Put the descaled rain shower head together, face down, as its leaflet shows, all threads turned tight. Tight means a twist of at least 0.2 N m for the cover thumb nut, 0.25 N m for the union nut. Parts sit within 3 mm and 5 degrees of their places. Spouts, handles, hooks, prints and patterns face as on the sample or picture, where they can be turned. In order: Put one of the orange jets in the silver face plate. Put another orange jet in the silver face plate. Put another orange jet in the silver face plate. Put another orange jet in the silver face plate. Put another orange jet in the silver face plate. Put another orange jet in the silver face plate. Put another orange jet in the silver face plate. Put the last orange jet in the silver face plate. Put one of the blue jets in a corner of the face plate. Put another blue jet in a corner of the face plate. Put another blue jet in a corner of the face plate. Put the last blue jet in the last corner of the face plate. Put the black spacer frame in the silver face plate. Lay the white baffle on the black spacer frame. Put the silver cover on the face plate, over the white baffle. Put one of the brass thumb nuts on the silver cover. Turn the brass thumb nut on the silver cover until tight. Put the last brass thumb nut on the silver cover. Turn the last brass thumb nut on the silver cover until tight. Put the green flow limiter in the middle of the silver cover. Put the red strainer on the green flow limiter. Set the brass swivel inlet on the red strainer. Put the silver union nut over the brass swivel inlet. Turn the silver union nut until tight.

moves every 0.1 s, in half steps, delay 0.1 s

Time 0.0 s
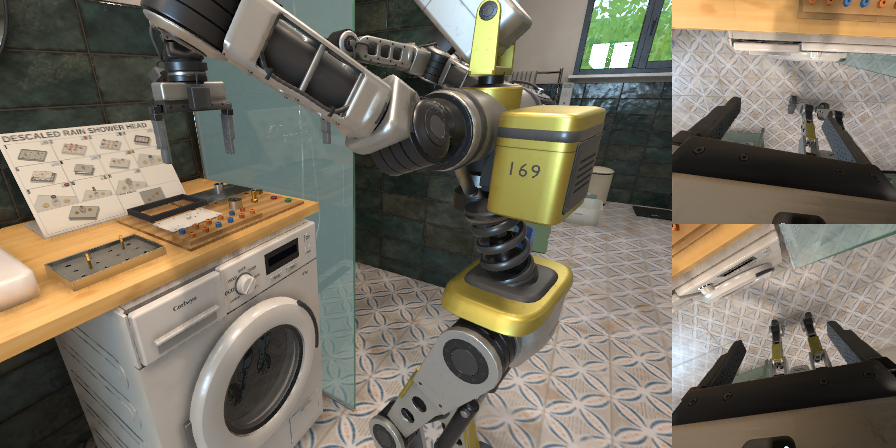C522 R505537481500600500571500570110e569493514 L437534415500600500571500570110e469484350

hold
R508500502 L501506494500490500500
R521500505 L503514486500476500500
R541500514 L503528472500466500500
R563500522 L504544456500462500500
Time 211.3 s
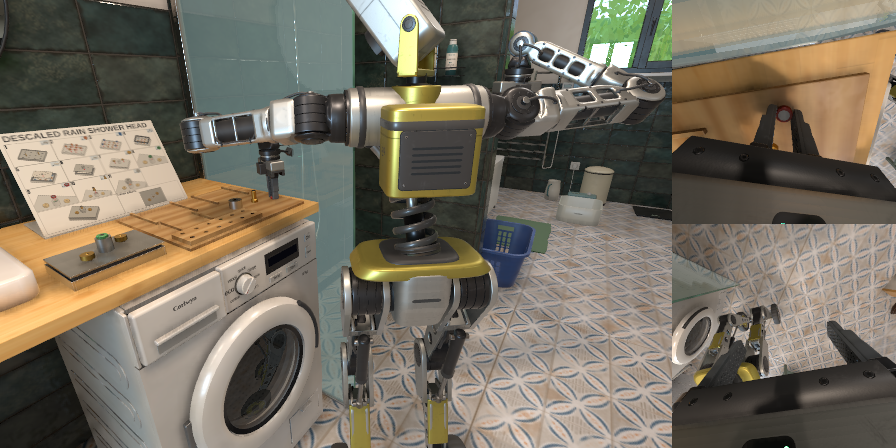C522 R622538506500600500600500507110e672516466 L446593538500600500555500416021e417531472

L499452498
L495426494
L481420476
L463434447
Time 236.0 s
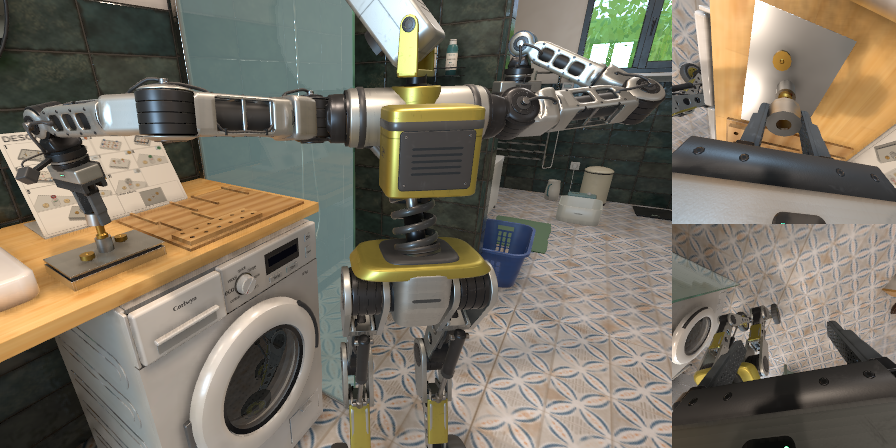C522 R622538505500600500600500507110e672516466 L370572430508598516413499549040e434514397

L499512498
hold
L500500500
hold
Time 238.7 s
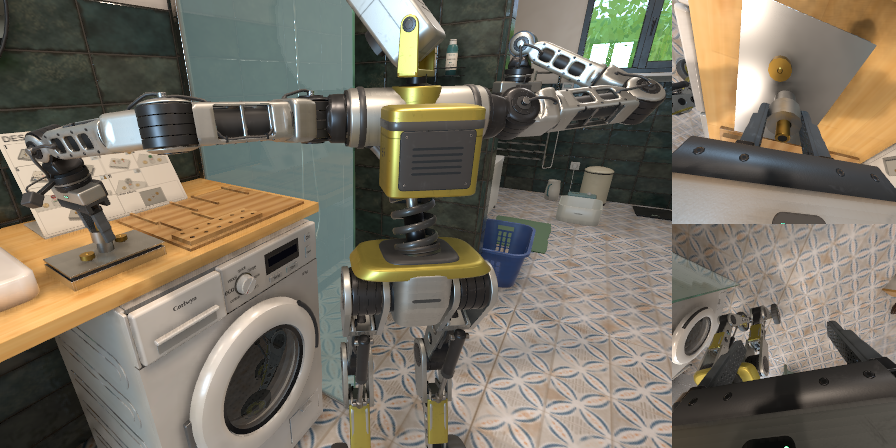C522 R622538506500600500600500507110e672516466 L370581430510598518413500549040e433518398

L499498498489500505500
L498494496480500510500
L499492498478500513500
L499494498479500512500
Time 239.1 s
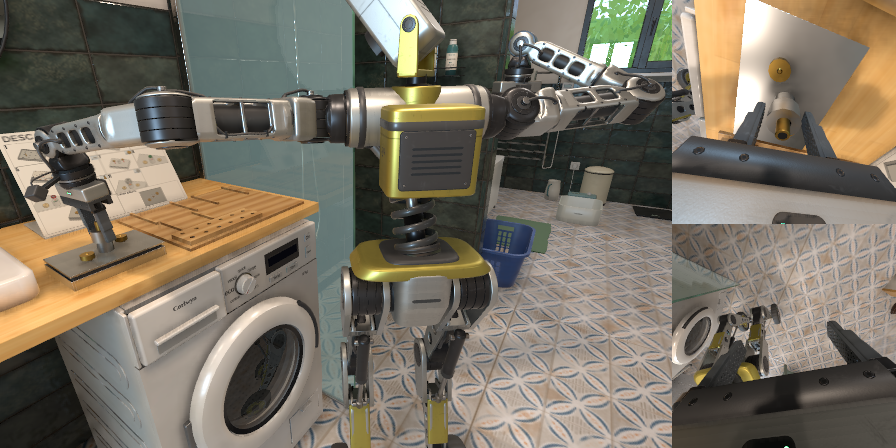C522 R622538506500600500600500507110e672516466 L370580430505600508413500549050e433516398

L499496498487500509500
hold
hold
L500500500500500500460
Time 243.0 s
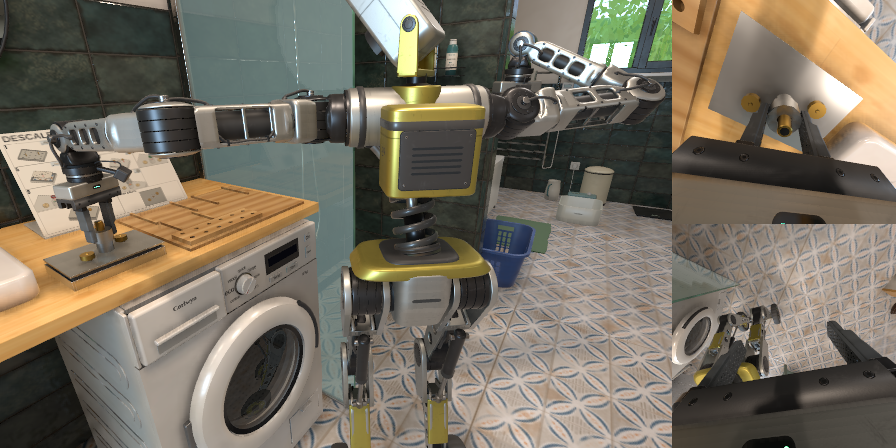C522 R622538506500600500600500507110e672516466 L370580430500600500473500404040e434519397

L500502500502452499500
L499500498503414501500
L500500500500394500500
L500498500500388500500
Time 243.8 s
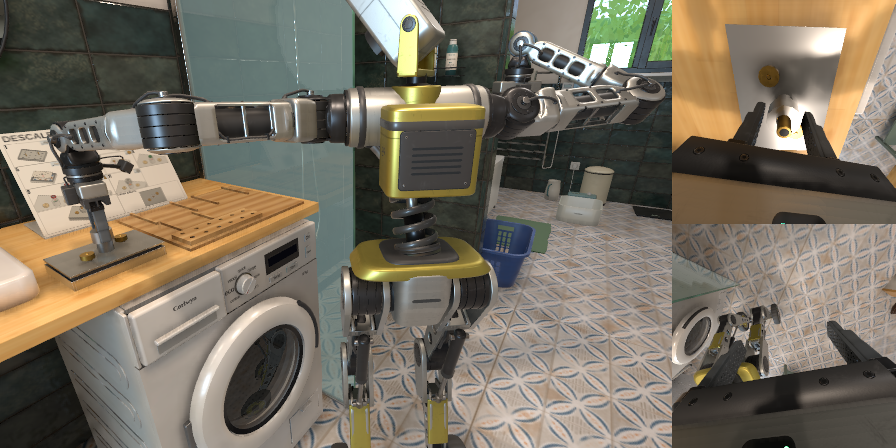C522 R622538506500600500600500507110e672516466 L370580430500600500577500436050e434518397

L500500500500388500500
L500500500500388500500
L500500500500388500500
L500500500500388500500
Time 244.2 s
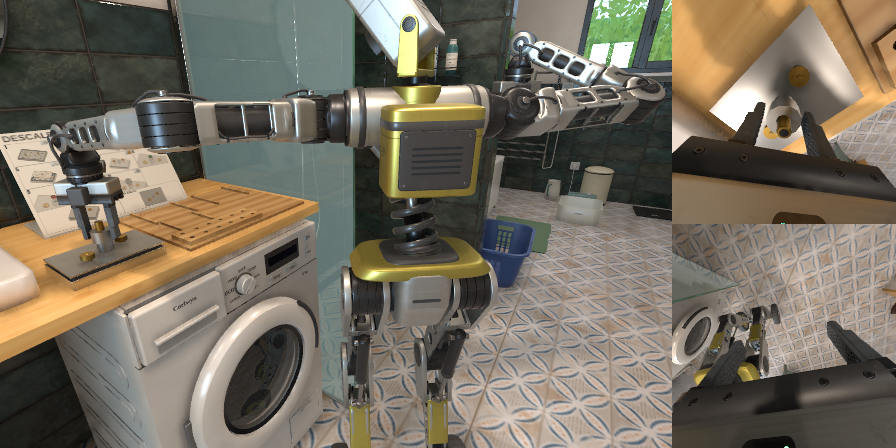C522 R622538506500600500600500507110e672516466 L370580430500600500599500512050e434517397

L500500500500388500500
L500500500500388500500
L500500500500388500500
L500500500500388500500e502500499
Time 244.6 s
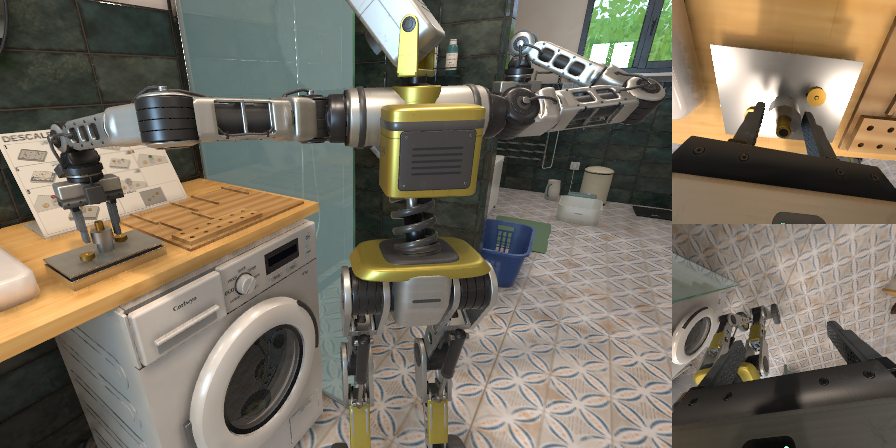C522 R622538506500600500600500507110e672516466 L370580430500600500559500581050e434516397

L500500500502388499500
L500500500502388499500
L500500500500388500500
L501500502500388500500
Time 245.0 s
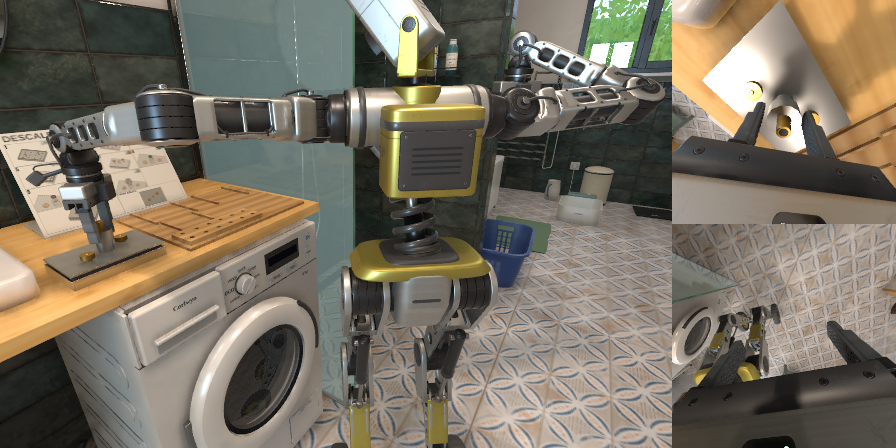C522 R622538506500600500600500507110e672516466 L370580429500600500480500598050e434515397

L500500500500388500500
L500500500500388500500
L500500500500388500500
L500500500500388500500e502498499
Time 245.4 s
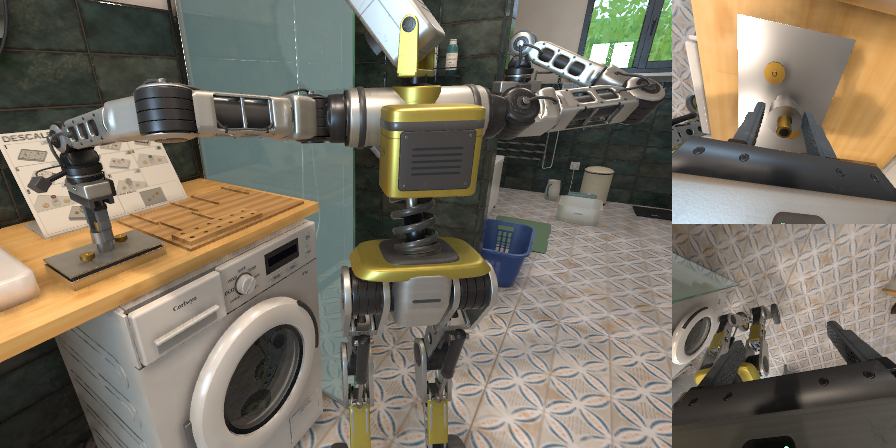C522 R622538506500600500600500507110e672516466 L370580430500600500415500552050e434513398

L500500500500388500500
L500500500500388500500
L500500500500388500500
L500500500500394500500
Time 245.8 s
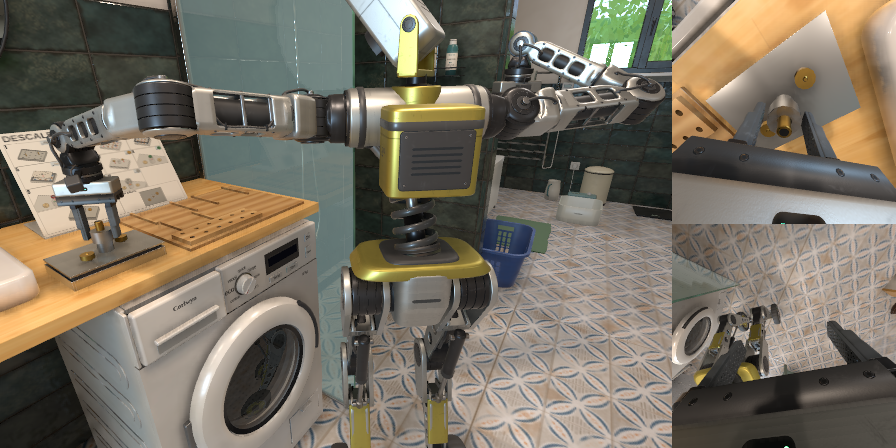C522 R622538505500600500600500507110e672516466 L370580430500600500404500473050e433511398

L500500500500434500500
L500500500500476500500
L500500500500496500500
hold
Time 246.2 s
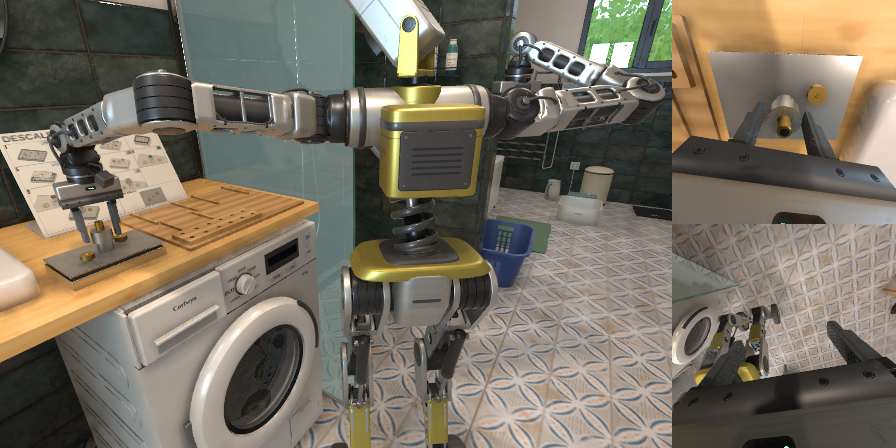C522 R622538506500600500600500507110e672516466 L370580430500600500429500430050e433510399

L500500500500500500460
L500500500500502500460
L500500500500510500460
L500500500500546500500
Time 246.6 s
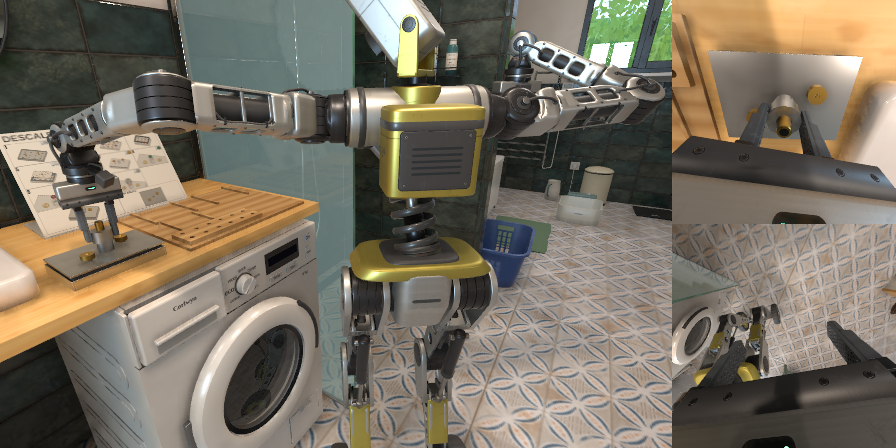C522 R622538506500600500600500507110e672516466 L370580430500600500428500431041e433510399

L500500500500586500500
L500500500500606500500
L501500502500610500500
L501500502500612500500
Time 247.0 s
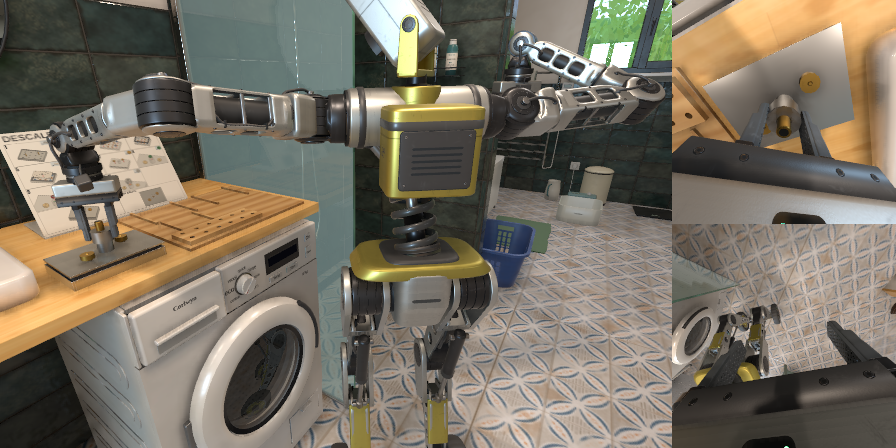C522 R622538506500600500600500507110e672516466 L370580429500600500401500485041e433511398

L501500502500614500500
L501500502500612500500
L501500502500612500500
L501500502500612500500e501514497
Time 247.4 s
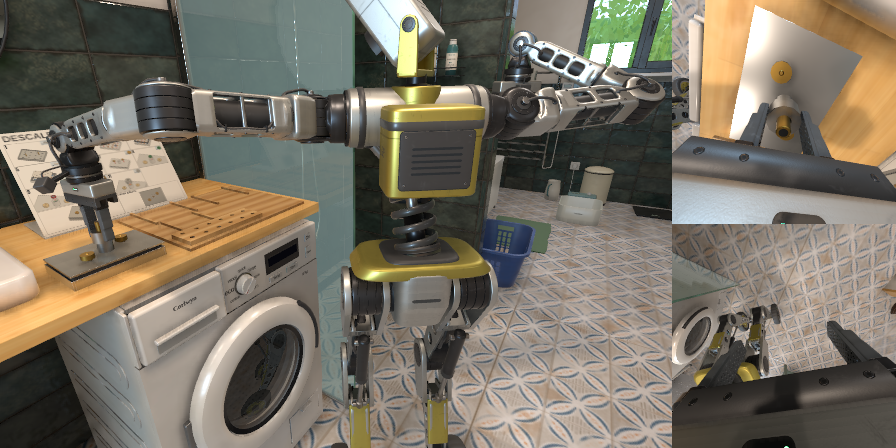C522 R622538505500600500600500507110e672516466 L370580429500600500416500554041e433513398

L501500502500612500500
L503500501500612500500
L503500501500612500500
L503500501500612500500
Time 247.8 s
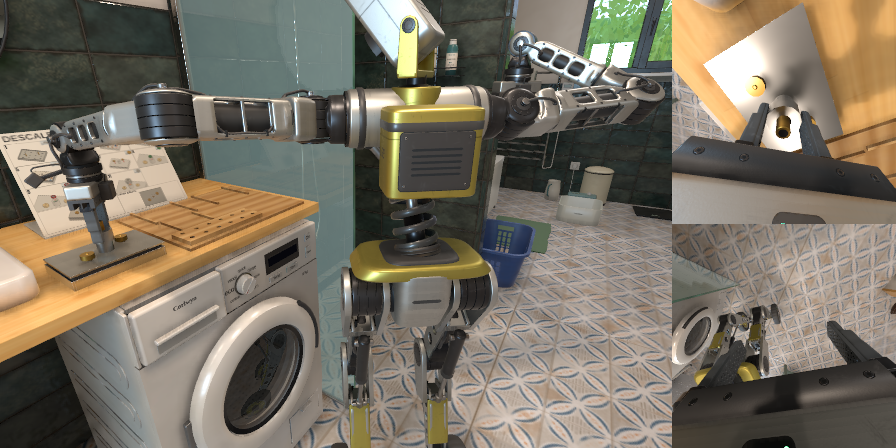C522 R622538506500600500600500507110e672517466 L370580430500600500492500600041e434515398

L503500501500614500500
L502500499500614500500
L502500499500612500500
L502500499500612500500
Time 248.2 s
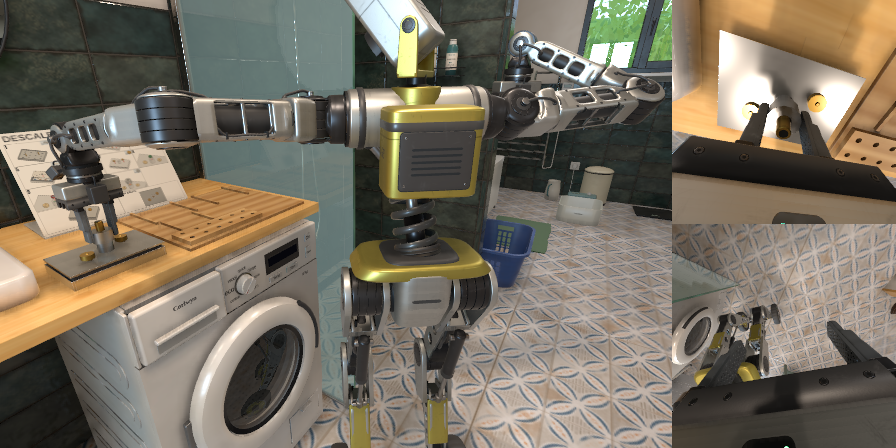C522 R622538506500600500600500507110e672517466 L370580430500600500568500573041e434516397

L502500499500612500500
L502500499500612500500
L502500499500612500500
L502500499500612500500
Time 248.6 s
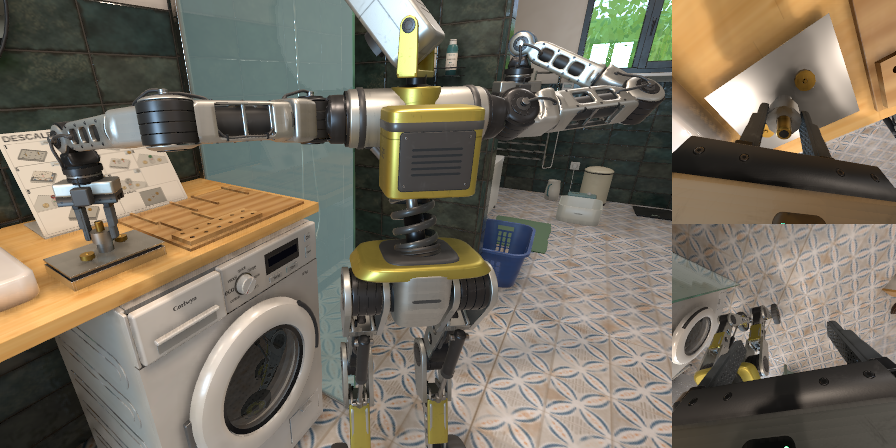C522 R622538506500600500600500507110e672517466 L370580430500600500600500500041e434517397

L500500500500612500500
L500500500500612500500e500508500
L500500500500612500500
L500500500500612500500
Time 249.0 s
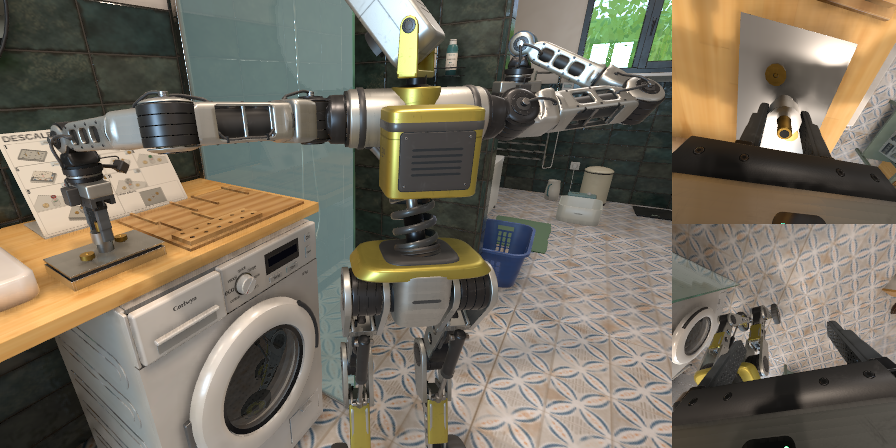C522 R622538506500600500600500507110e672517466 L370580430500600500569500427041e434518397

L500500500500612500500
L500500500500612500500
L500500500500604500500
L500500500500566500500
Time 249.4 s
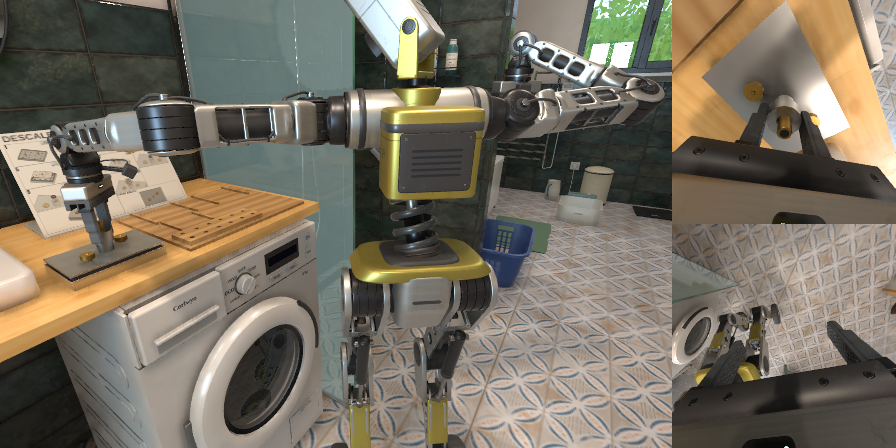C522 R622538506500600500600500507110e672517466 L370580430500600500504500400041e434519397

L500500500500526500500
hold
hold
L500500500500498500510
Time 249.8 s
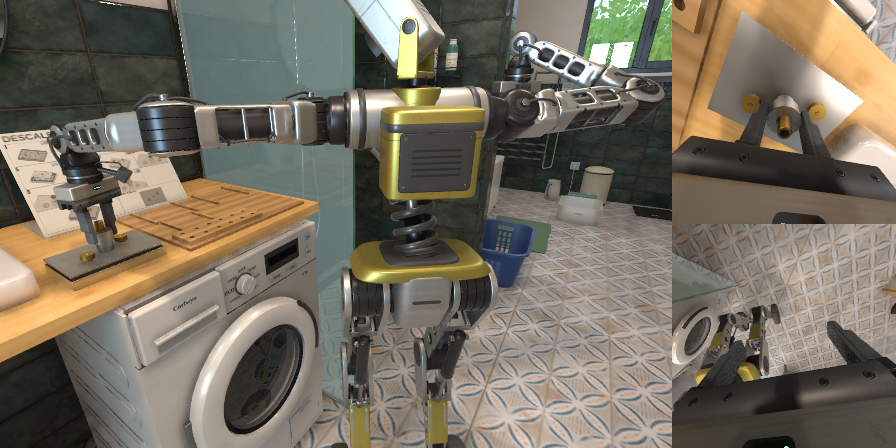C522 R622538506500600500600500507110e672517466 L370580430500600500474500403041e434519397

L500500500500490500509
L500500500500454500500
L500500500500414500500
L500500500500394500500e498500501
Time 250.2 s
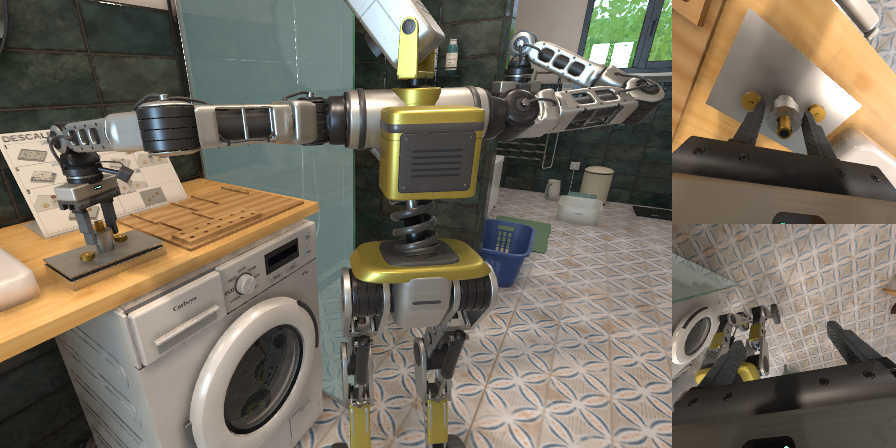C522 R622538506500600500600500507110e672517466 L370580430500600500497500400050e434518397

L500500500498390501500
L500500500500388500500
L500500500500388500500
L499500498500388500500e498500501
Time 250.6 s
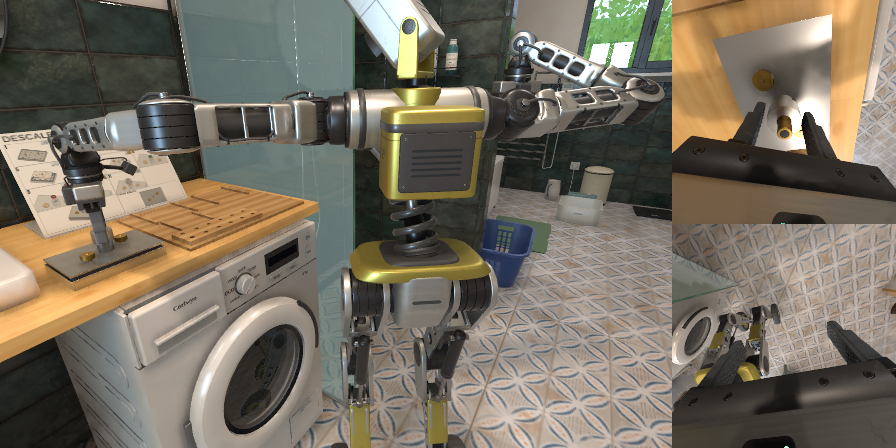C522 R622538506500600500600500507110e672517466 L370580430500600500562500422050e434518397

L500500500500388500500
L500500500500388500500
L502500499500388500500
L500500500500388500500
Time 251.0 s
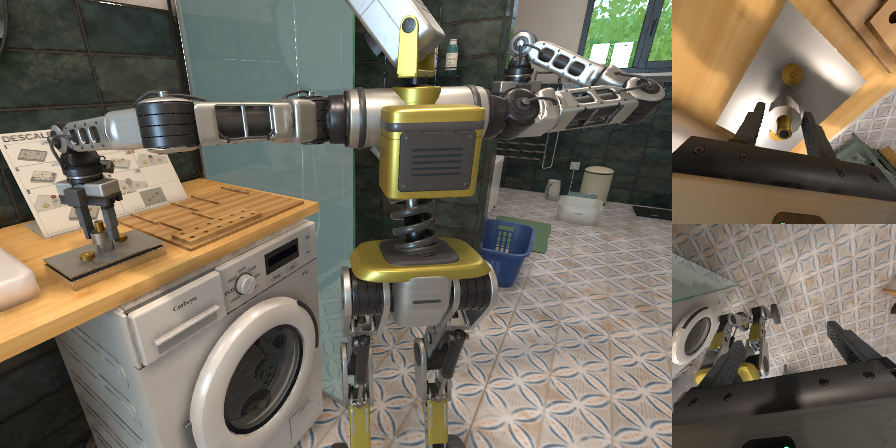C522 R622538506500600500600500507110e672517466 L370580430500600500600500493050e434517397

L500500500500388500500e498502501
L501500502500388500500
L501500502502388499500
L500500500500388500500
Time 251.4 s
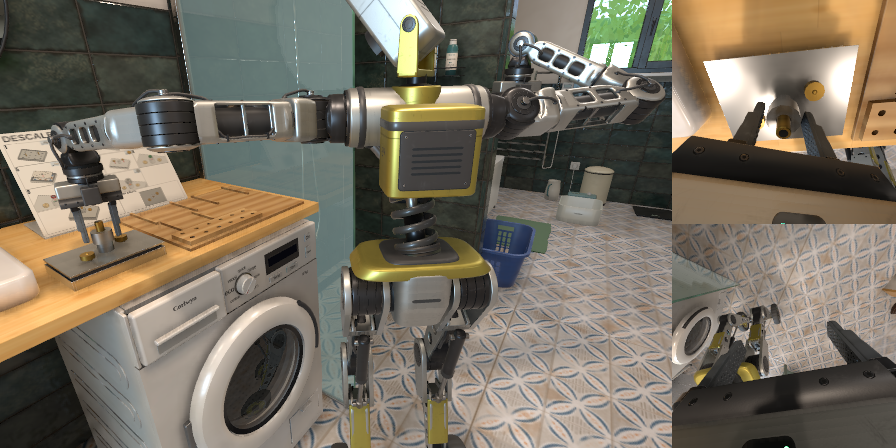C522 R622538506500600500600500507110e672516466 L370580430500600500573500568050e434517397

L500500500500388500500
L500500500500388500500
L500500500500388500500
L500500500500388500500
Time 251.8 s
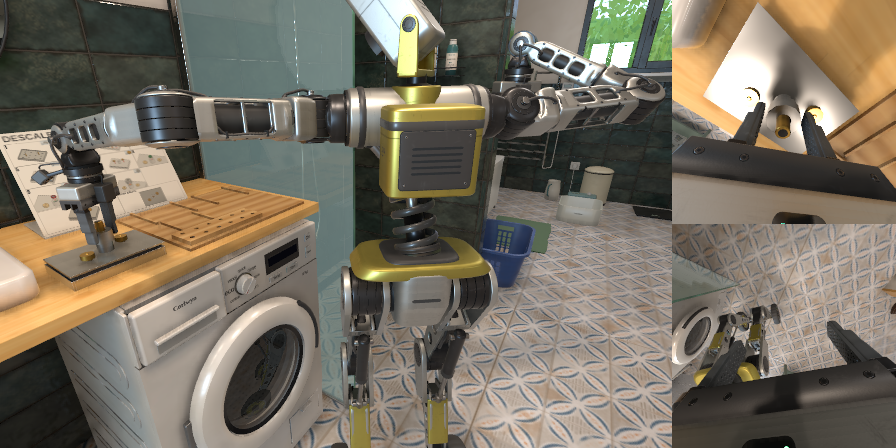C522 R622538506500600500600500507110e672516466 L370580430500600500490500599050e434515398

L500500500500388500500
L500500500500386500500
L500500500500388500500e500500500
L500500500501388502500
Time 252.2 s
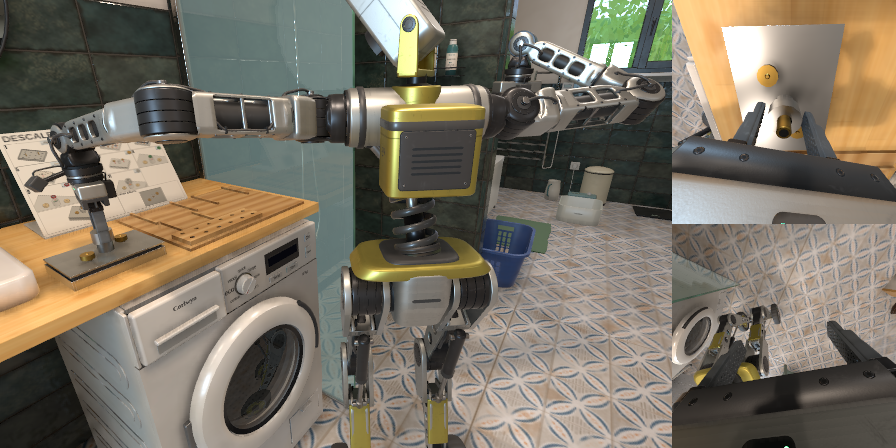C522 R622538506500600500600500507110e672516466 L370580430500600500426500568050e433513398

L498498501501388502500
L500498500500388500500
L500500500500388500500
L500502500500388500500
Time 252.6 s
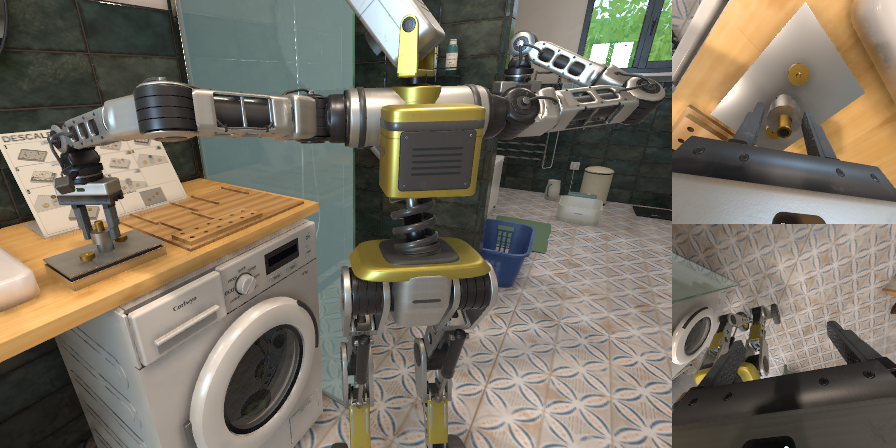C522 R622538506500600500600500507110e672516466 L370580430500600500402500482050e433511398

L500500500500396500500
L500500500500434500500
L500500500500474500500
hold
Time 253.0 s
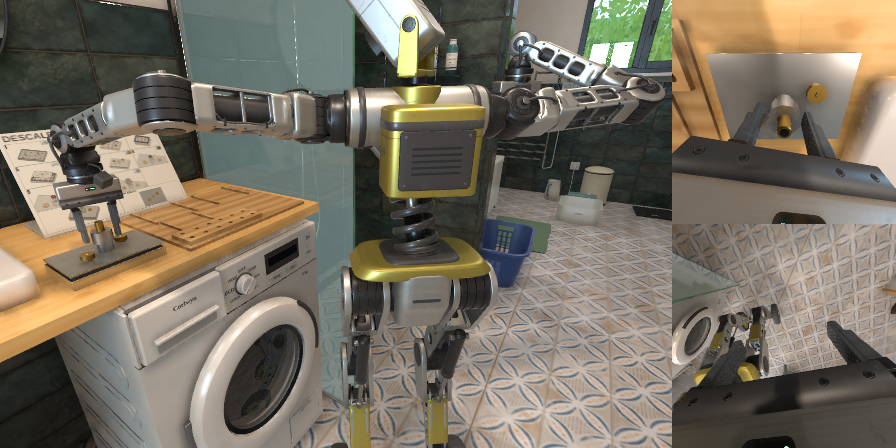C522 R622538506500600500600500507110e672516466 L370580430500600500429500430050e433510399

hold
L500500500500502500460
L500500500500510500460
L500500500500546500460
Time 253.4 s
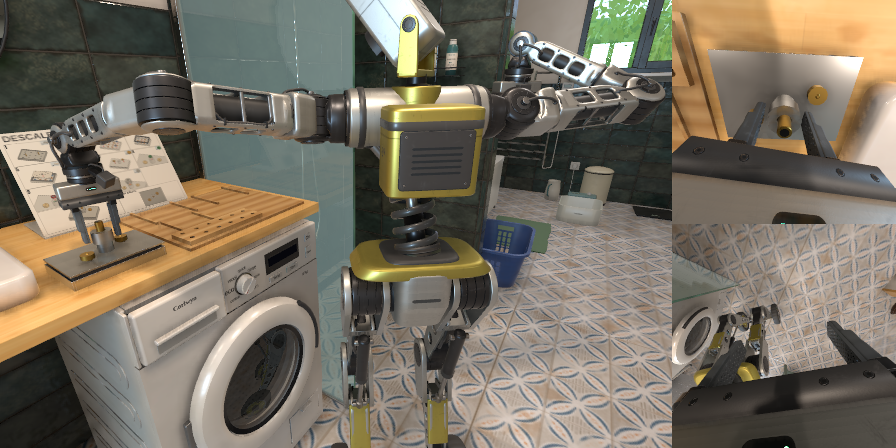C522 R622538506500600500600500507110e672516466 L370580430500600500429500429048e433510399

L500500500500586500490
L500500500500608500490
L500500500500612500490
L500500500500612500500
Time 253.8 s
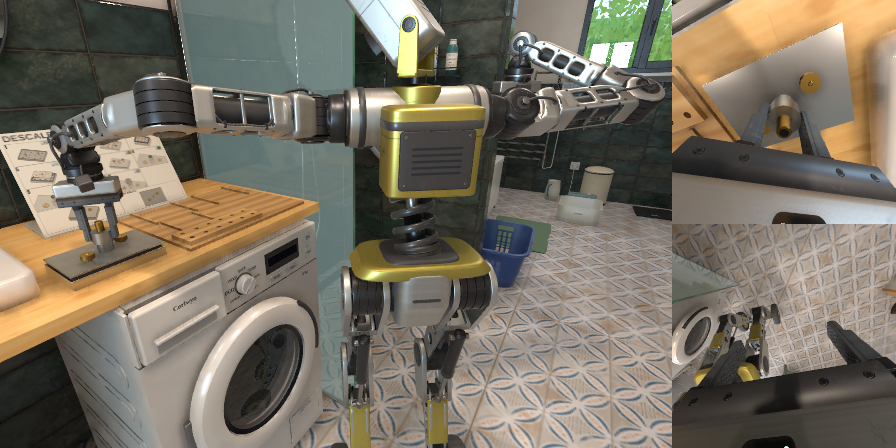C522 R622538506500600500600500507110e672516466 L370580430500600500403500474040e433511398

L500500500500612500500e504518494
L500500500500612500500
L500500500500612500500
L500500500500612500500
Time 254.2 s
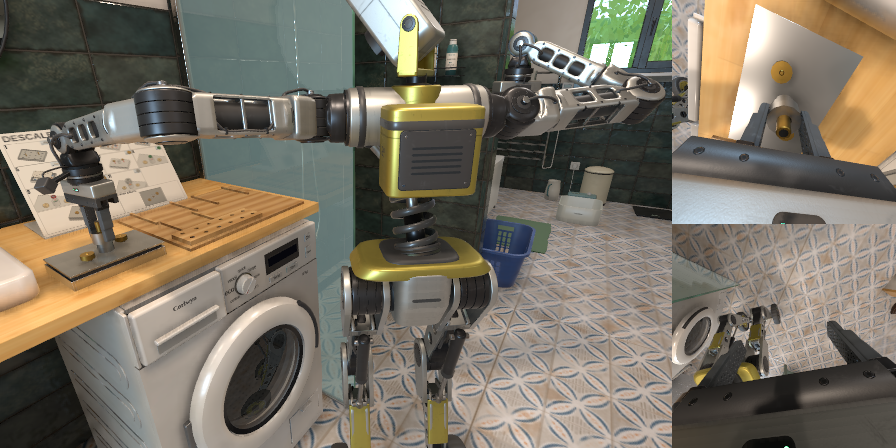C522 R622538505500600500600500507110e672516466 L370580430500600500421500562040e434514398

L500500500500612500500
L500500500500612500500
L500500500500614500500
L500500500500614500500
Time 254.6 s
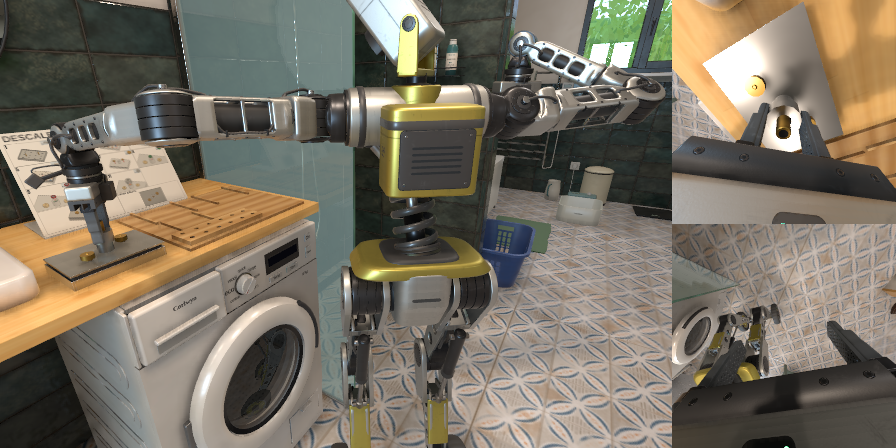C522 R622538506500600500600500507110e672516466 L370581430500600500492500600040e434515397

L500500500500612500500
L500500500500612500500
L500500500500612500500
L500500500500612500500
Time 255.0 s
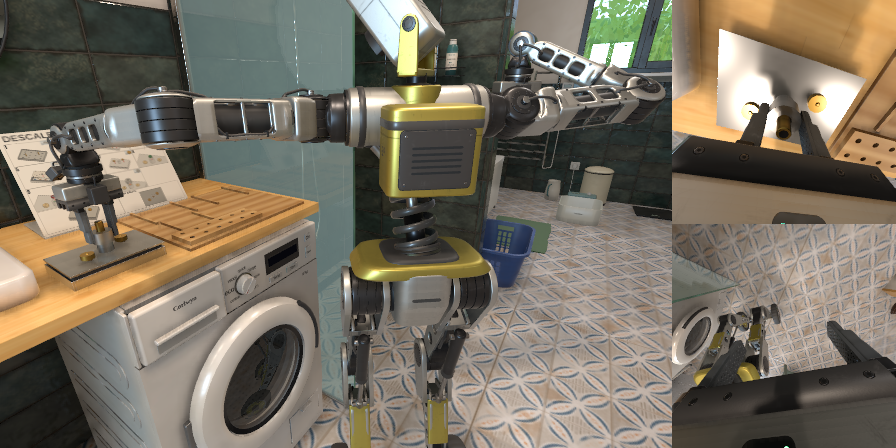C522 R622538506500600500600500507110e672516466 L370581430500600500568500574040e434516397

L500500500500612500500e503514496
L500500500500612500500
L500500500500612500500
L500500500500614500500
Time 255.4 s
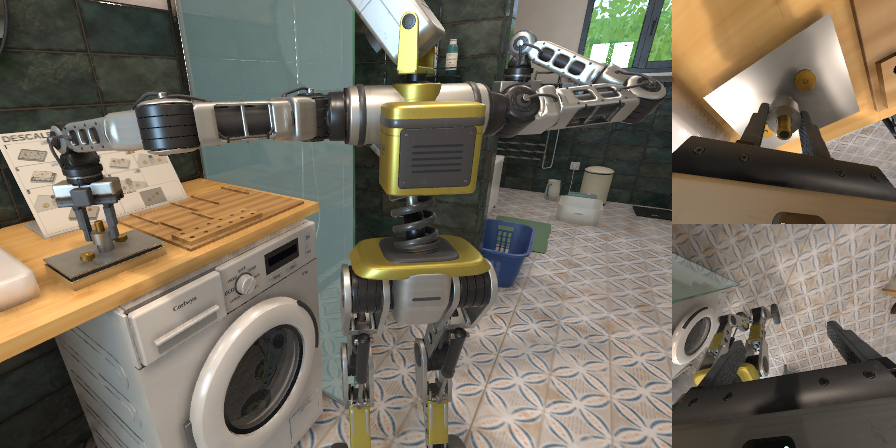C522 R622538506500600500600500507110e672516466 L370581430500600500599500511040e434518397

L500500500500614500500
L500500500500612500500
L500500500500612500500
L500500500500612500500
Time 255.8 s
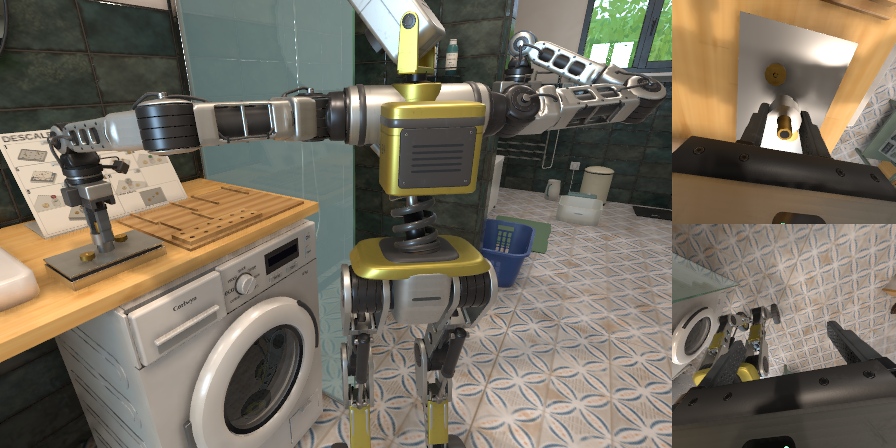C522 R622538506500600500600500507110e672516466 L370581430500600500569500427040e434518397

L500500500500612500500e500508500
L500500500500612500500
L500500500500606500500
L500500500500568500500
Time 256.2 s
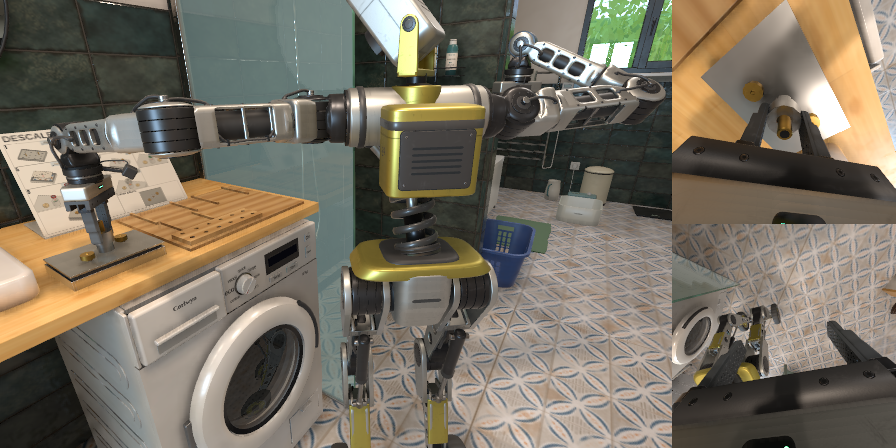C522 R622538505500600500600500507110e672516466 L370581430500600500504500400040e434519397

hold
L500500500500504500500
hold
hold
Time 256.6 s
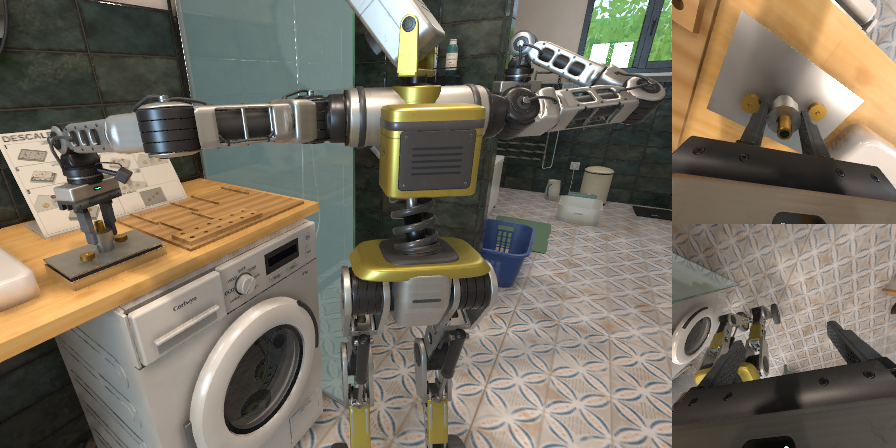C522 R622538506500600500600500507110e672516466 L370581430500600500474500404040e434519397

L500500500500500500510
hold
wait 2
L500498500
L500488500
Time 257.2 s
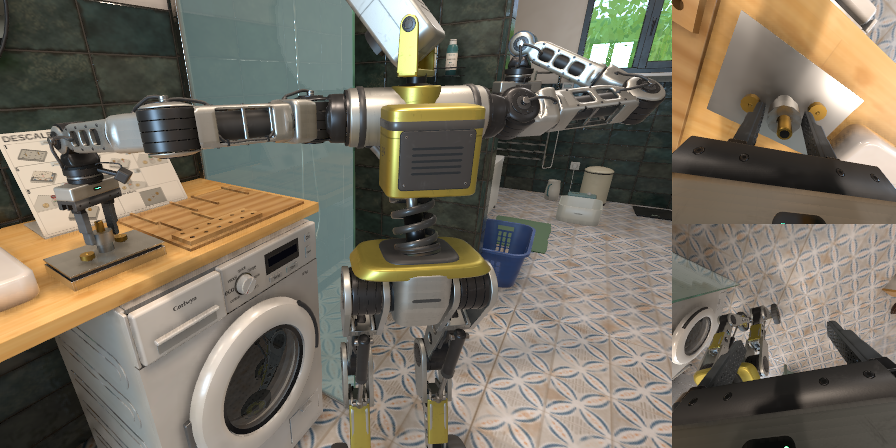C522 R622538506500600500600500507110e672516466 L370581430500600500474500404050e434519397

L500478500
L502474499
L500474500500494500500
L500484500500466500500
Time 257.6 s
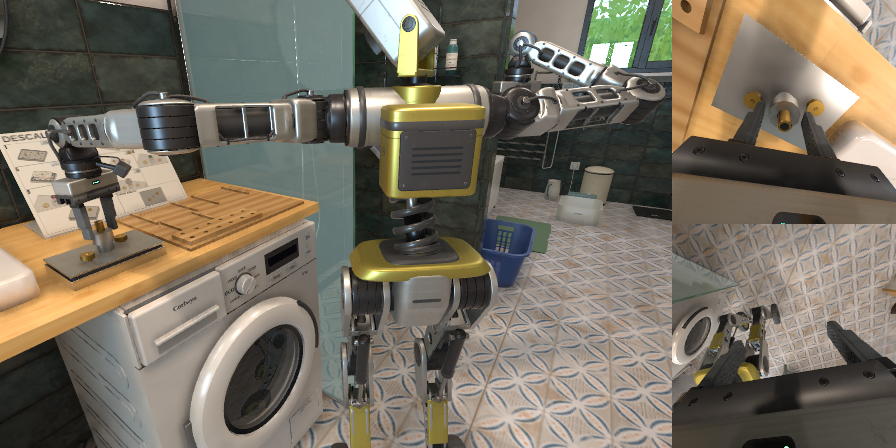C522 R622538506500600500600500507110e672516466 L370576430500600500474500403050e434517397

L500494500500436500500
L500500500500420500500
L500500500500416500500
L500502500500416500500
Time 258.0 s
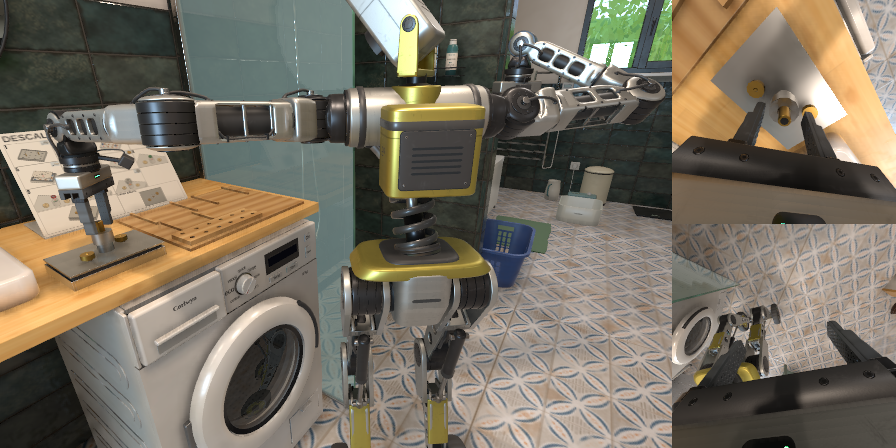C522 R622538506500600500600500507110e672516466 L370575430500600500513500401050e434516397

L500502500500422500500
L500500500500450500500
hold
hold
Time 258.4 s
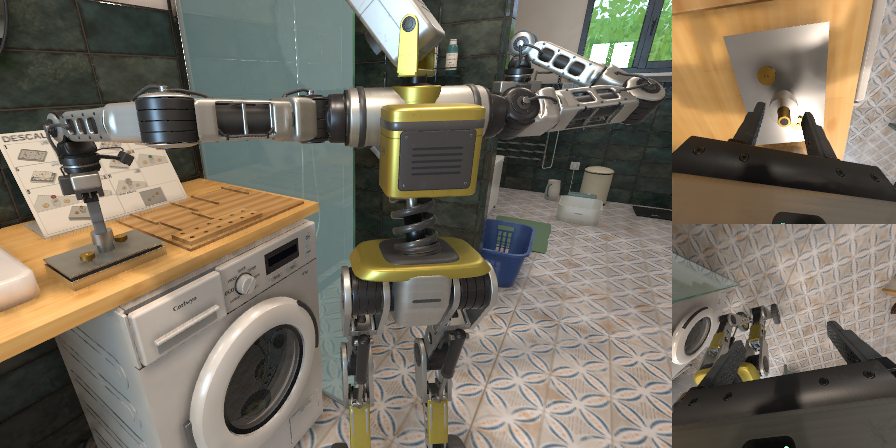C522 R622538506500600500600500507110e672516466 L370575430500600500560500420050e434516397

L500500500500500500500
hold
hold
L500500500500500500466
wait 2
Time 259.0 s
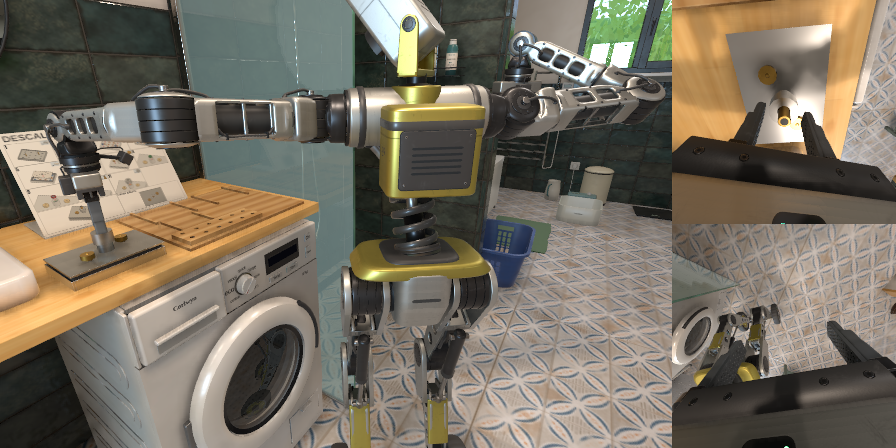C522 R622538506500600500600500507110e672516466 L370575430500600500562500421020e434516397

hold
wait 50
L500500500500500500534
hold
hold
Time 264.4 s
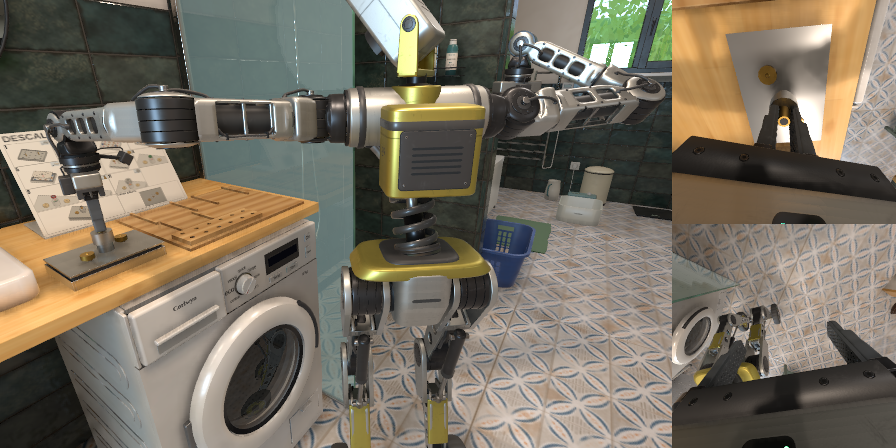C522 R622538506500600500600500507110e672516466 L370575430500600500561500421016e434516397

hold
hold
hold
L500506500
L500518500e498514501
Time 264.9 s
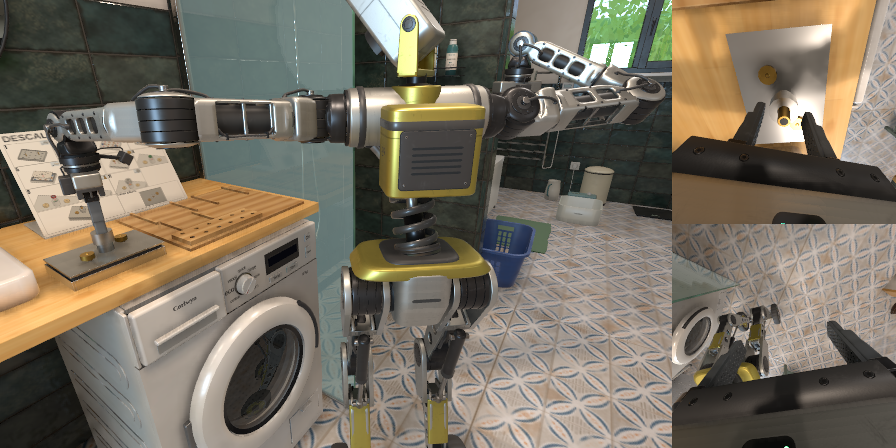C522 R622538506500600500600500507110e672516466 L370575430500600500562500421050e434516397

L500526500
L500526500
L500520500500476500500
L500510500500434500500
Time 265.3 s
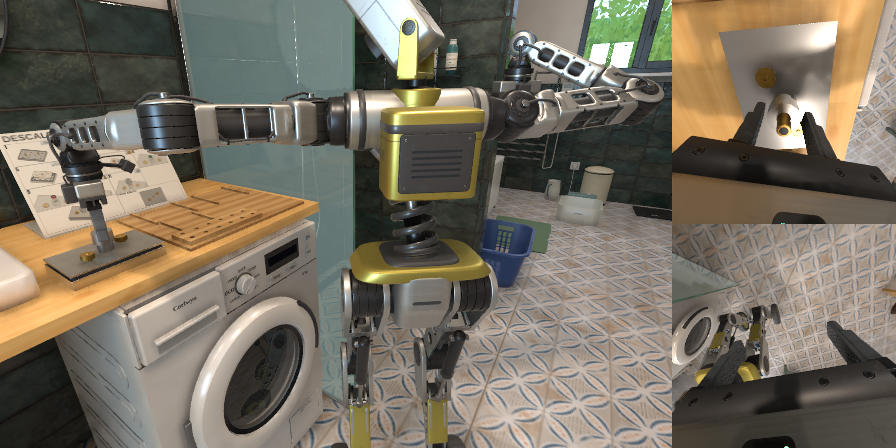C522 R622538506500600500600500507110e672517466 L370581430500600500566500425050e434518397

L500502500500402500500
L500500500500392500500
L500500500500390500500
L500500500500390500500e498498501
